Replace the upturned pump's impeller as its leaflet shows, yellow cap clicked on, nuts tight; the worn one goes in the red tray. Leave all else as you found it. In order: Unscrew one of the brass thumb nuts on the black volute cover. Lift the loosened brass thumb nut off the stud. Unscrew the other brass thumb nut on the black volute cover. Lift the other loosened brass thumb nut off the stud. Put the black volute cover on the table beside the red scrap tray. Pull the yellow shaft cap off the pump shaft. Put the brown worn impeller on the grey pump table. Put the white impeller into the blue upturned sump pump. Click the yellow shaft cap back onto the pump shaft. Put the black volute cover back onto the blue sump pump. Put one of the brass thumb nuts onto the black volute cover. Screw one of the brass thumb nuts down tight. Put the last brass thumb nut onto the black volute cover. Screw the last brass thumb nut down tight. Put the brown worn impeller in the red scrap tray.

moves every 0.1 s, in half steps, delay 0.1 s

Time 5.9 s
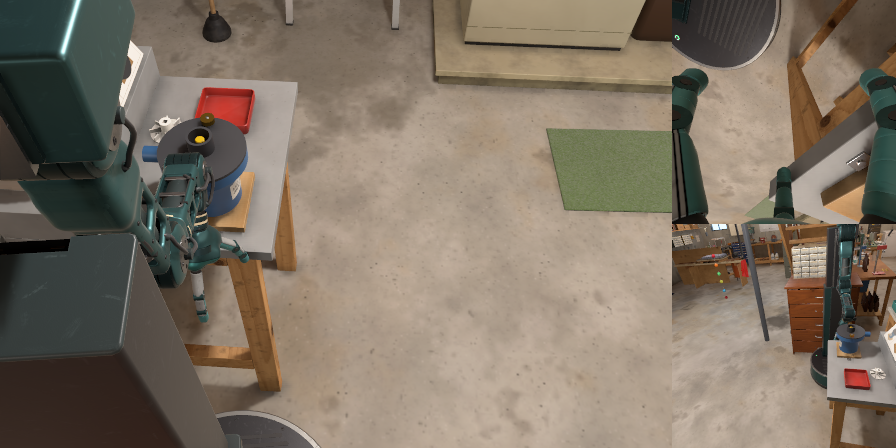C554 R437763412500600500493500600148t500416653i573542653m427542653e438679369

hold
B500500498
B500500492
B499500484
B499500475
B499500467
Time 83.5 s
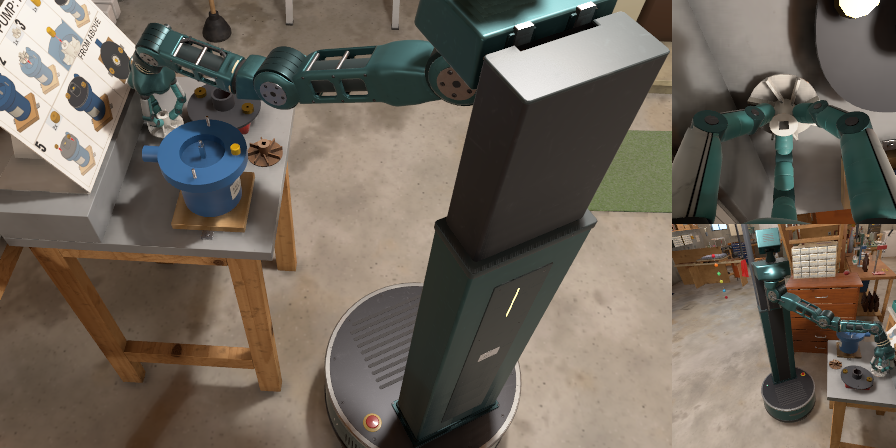C554 R402749509500600500570500428021t500481651i516509652m484509652e476691473

R500482500e500486498
R500470500e502472498
R500460500e502464500
R502454500e502464500
R502456500e500464500
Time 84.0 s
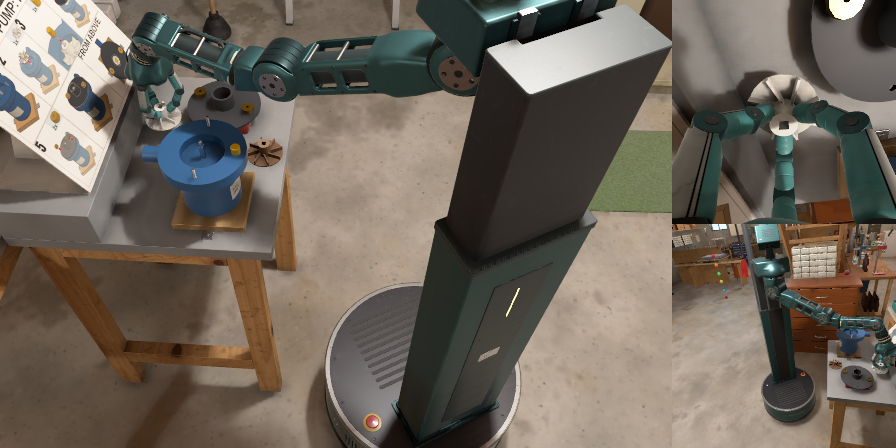C554 R402742509500600500570500428021t500481651i516509652m484509652e476686473

R500460500e500464500
R500468500e500466500
R500468500e500466498
R500466500e502466498
R500464500e500466498
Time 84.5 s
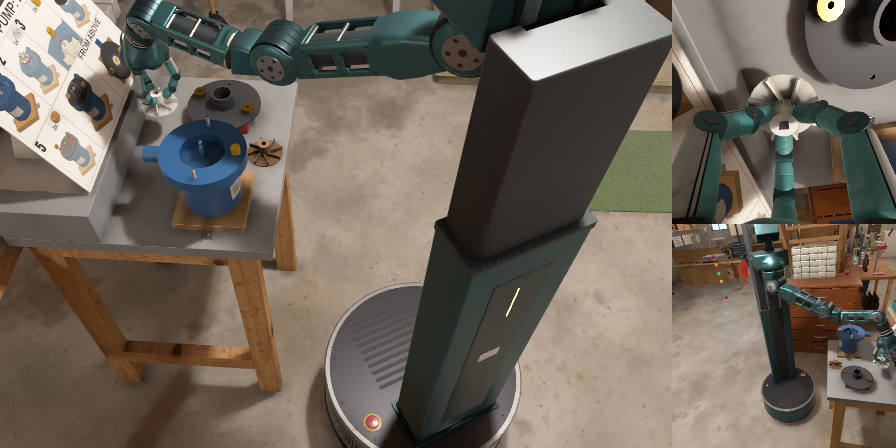C554 R402732509500600500570500428021t500481651i516509652m484509652e476677473

R500466500e500466500
R500466500e502466500
R500468500e502466498
R502466500e502466498
R502462500e502464500
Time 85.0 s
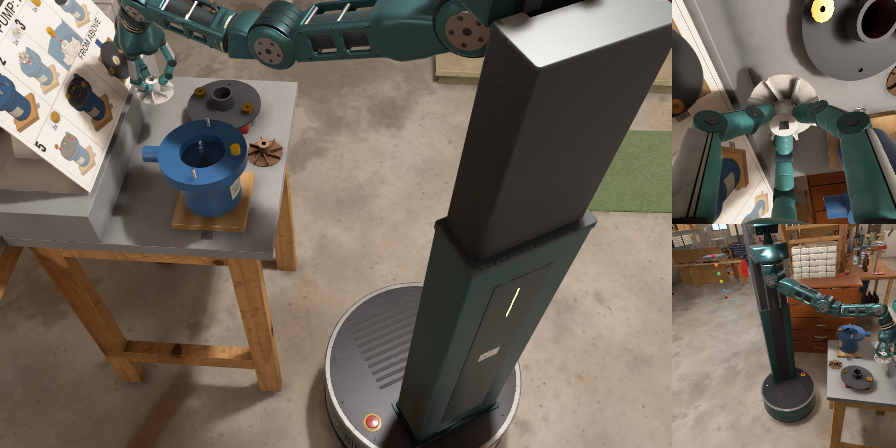C554 R402723509500600500570500428021t500481651i516509652m484509652e476668473

R500460500e500462500
R500464500e500464500
R500466500e500466498
R500468500e500466498
R500466500e500466500
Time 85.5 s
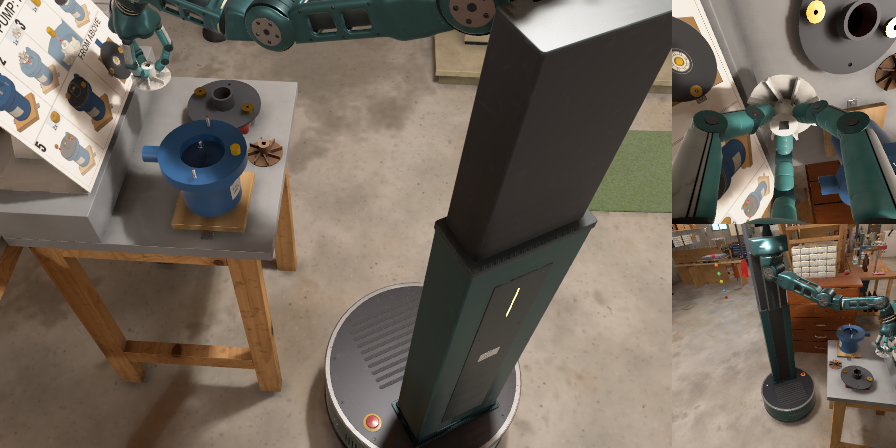C554 R402714509500600500570500428021t500481651i516509652m484509652e476659473

R500466500e500466500
R500466500e502466500
R500466500e502466498
R500468500e502466498
R502474500e502466498
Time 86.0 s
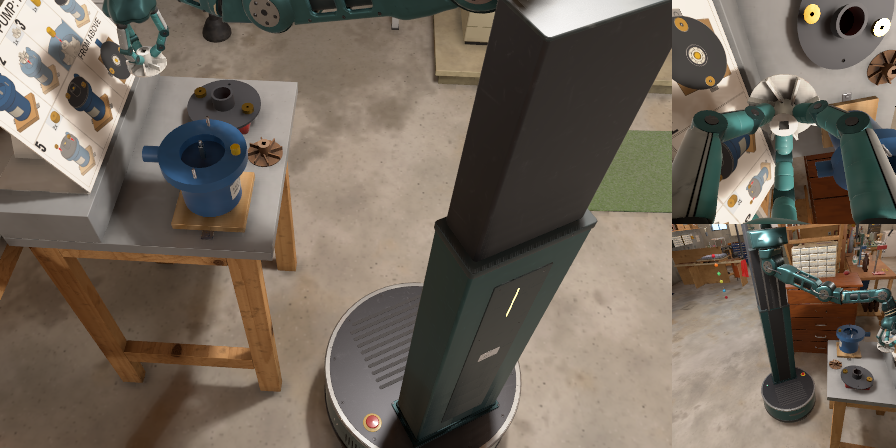C554 R402705509500600500570500428021t500481651i516509652m484509652e476649473

R502484500e502472498
hold
Ri486491492m514491492
Rt500512494i486491492m514491492
Ri486491492m514491492
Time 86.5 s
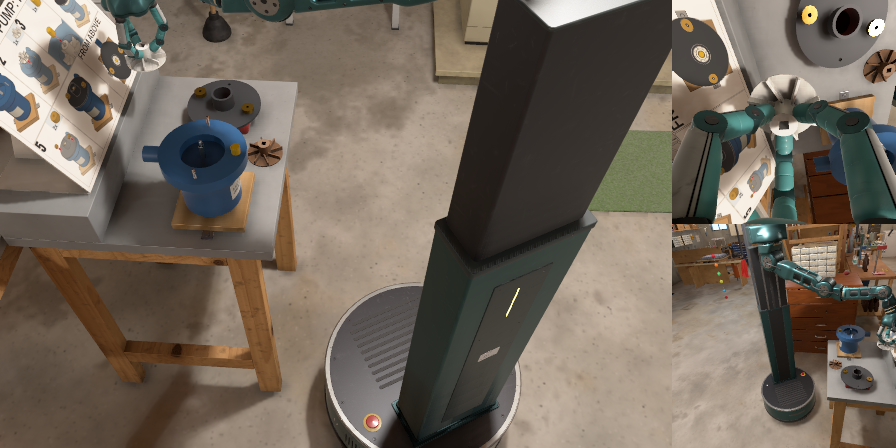C554 R403702509500600500570500428021t500481651i516509652m484509652e476644473

Ri486491492m514490492
R504498490i486490493m514490493
R511500469i486490493m514490493
R523504445500498500500i486490492m514490492
R534506424i486490492m514490492
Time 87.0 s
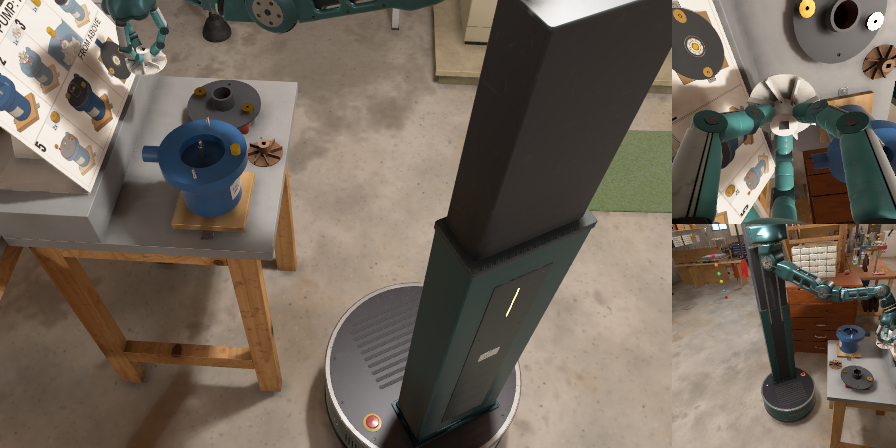C554 R404702505500600500570500428021t500481651i516509652m484509652e478648471

R543508410500498500500i486490492m514490492
R549508405500498500500i486490492m514490492
R555508407500498498500i486490492m514490492
R559508410500498498500i486490492m514490492
R560508412498496498500i486490492m514490492
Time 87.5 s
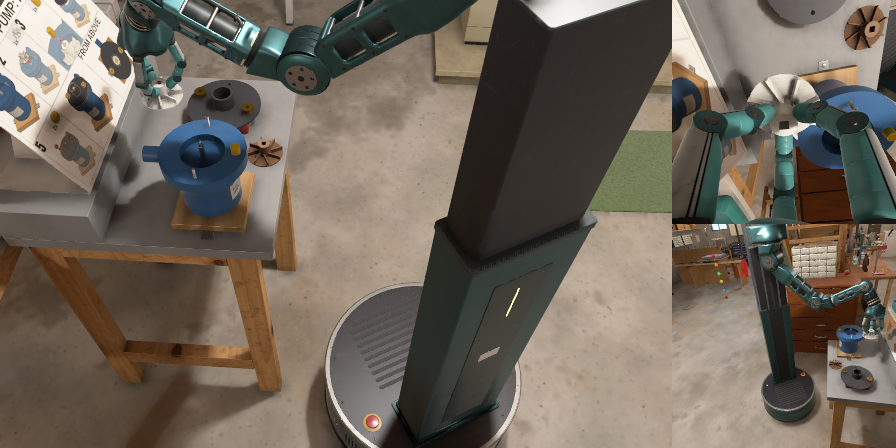C554 R416704482499600501571501430021t500481651i516509652m484509652e489669458

R562508417i486490492m514490492
R561508425498498498500t500511495i486490492m514490492
R557508436500498498500i486490492m514490492
R546506451i486490492m514490492
R534504463i486490492m514490492
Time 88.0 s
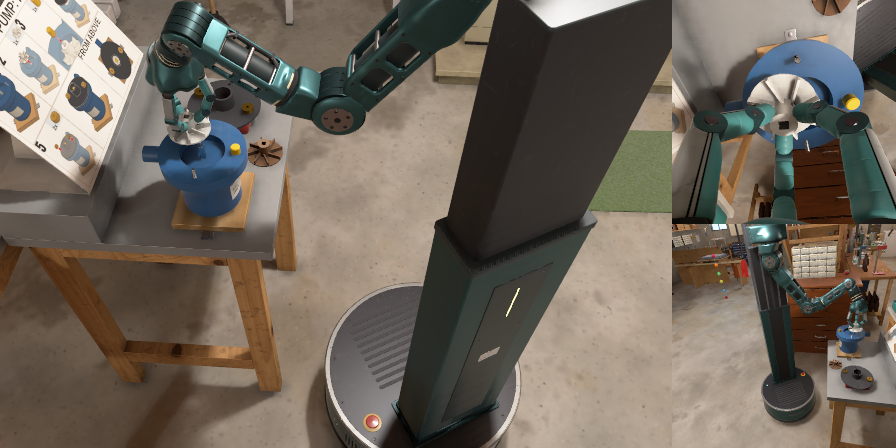C554 R432706462499600501573501432021t500481651i516509652m484509652e501681447

R522504477498498498500i486490492m514490492
R510502489i486490492m514490492
Ri486490492m514490492
Ri486490492m514490492
Ri486490492m514490492
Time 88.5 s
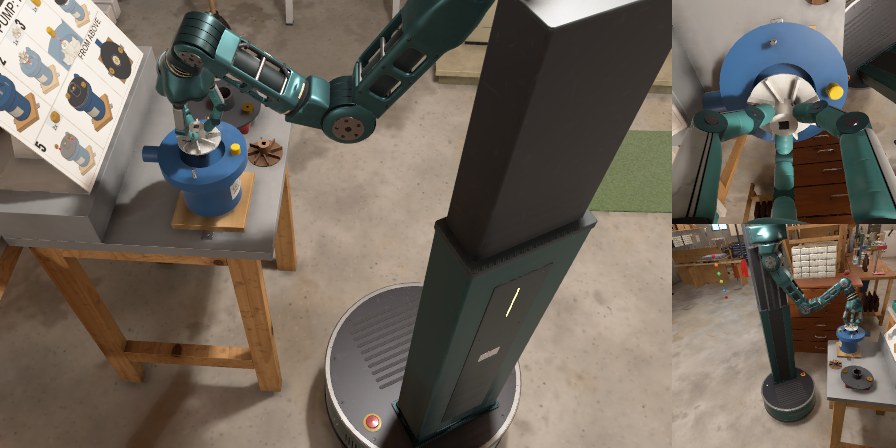C554 R436707458500600500574500432021t500481651i516509652m484509652e505684445

Ri486490492m514490492
R500502500i486490492m514490492
R500506500i486490492m514490492
R500510500i486490492m514490492
R500516500i486490492m514490492
R500520500i486490492m514490492
